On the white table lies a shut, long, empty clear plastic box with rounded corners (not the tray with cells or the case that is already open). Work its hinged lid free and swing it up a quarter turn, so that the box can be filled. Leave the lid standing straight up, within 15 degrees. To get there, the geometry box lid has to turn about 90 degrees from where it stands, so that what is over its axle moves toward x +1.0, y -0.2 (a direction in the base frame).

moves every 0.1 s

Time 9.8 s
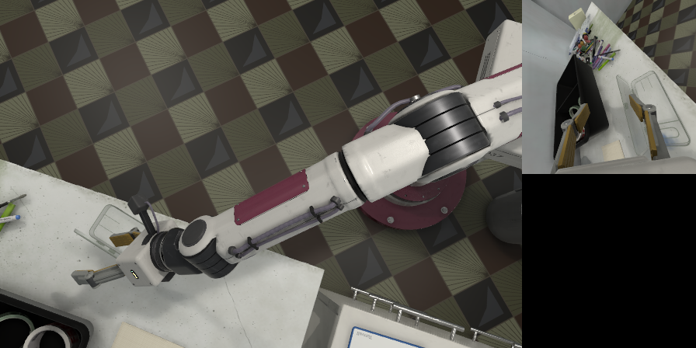C580 R430693245420560493541562567087

R525474514500500500540
R535462514500500499540
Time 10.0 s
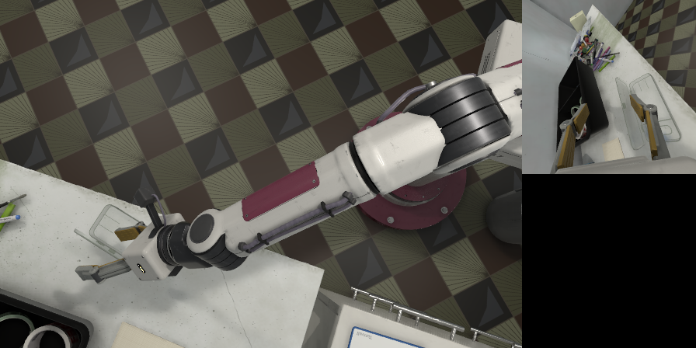C580 R434689247420559493540563567098

R541457511500500499540
R541458509500500499535
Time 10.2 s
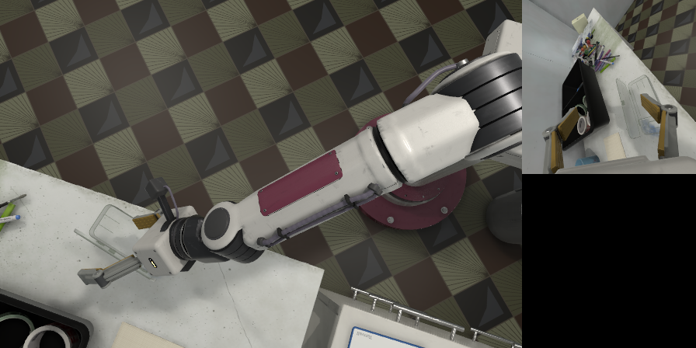C580 R441681249420559493540563567127

R536466507
R524478505
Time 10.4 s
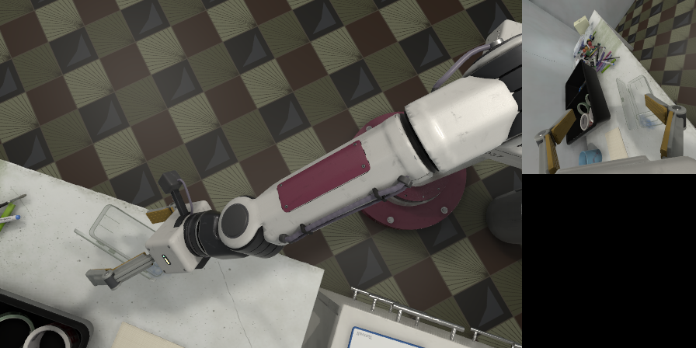C580 R446676250420559493540563567144

hold
hold
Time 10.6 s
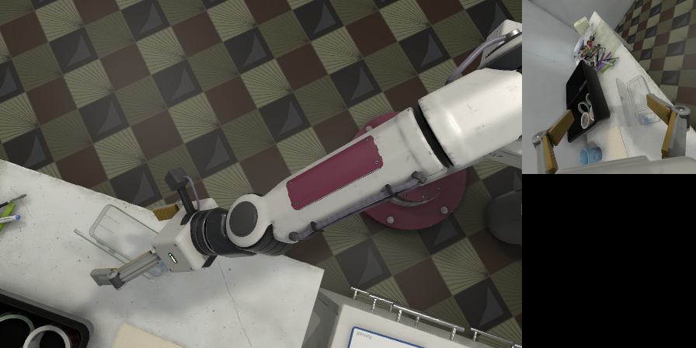C580 R448674251420560493541563567144

hold
hold
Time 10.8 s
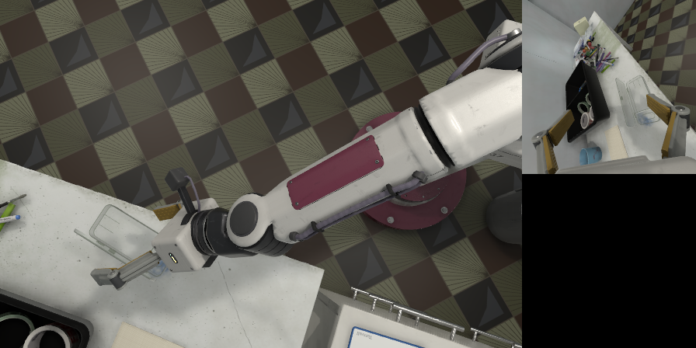C580 R448674251420560493541562567144

hold
hold
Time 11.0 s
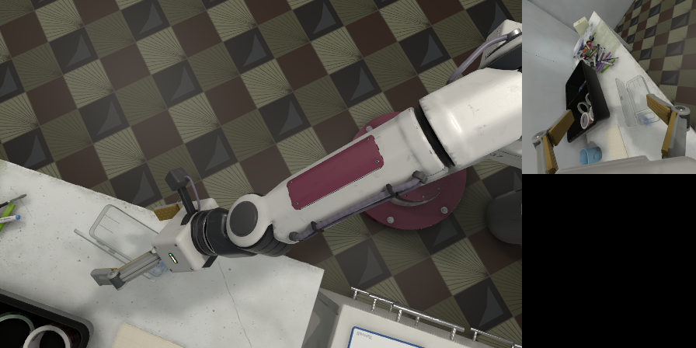C580 R448674251420560493541562567144

hold
hold
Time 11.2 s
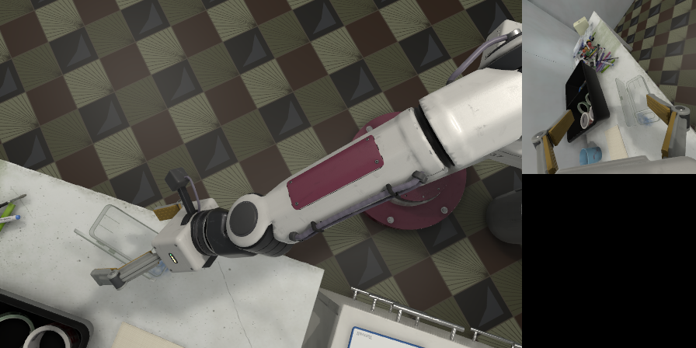C580 R448674251420560493541562567144

hold
hold
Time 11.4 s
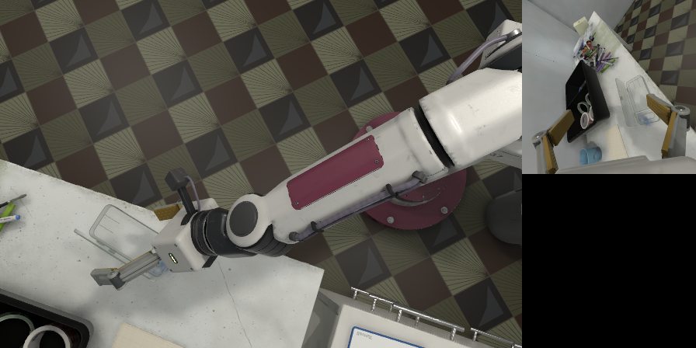C580 R448674251420560493541562567144

hold
hold
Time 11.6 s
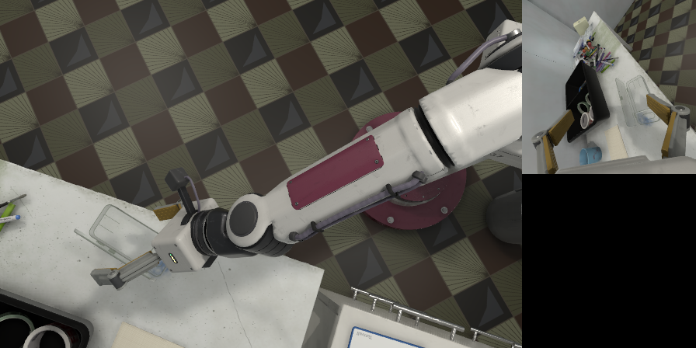C580 R448674251420560493541562567144

done
